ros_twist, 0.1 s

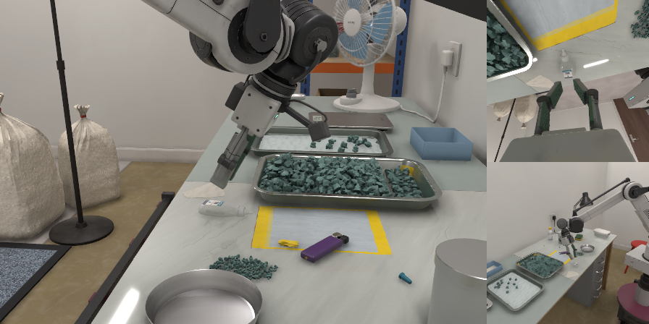R 612 -342 818, -4 47 -88, -99 -11 -1, 25. Base. Camera -17 -646 1074, 87 37 -32, 39 -92 -1

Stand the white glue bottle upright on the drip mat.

twist: {linear: {x: 0.001, y: 0.000, z: -0.003}, angular: {x: -0.02, y: 0.02, z: -0.01}}
gripper: {position: 0.025}
cmd_vel: {linear: {x: 0.000, y: 0.000}, angular: {z: 0.00}}
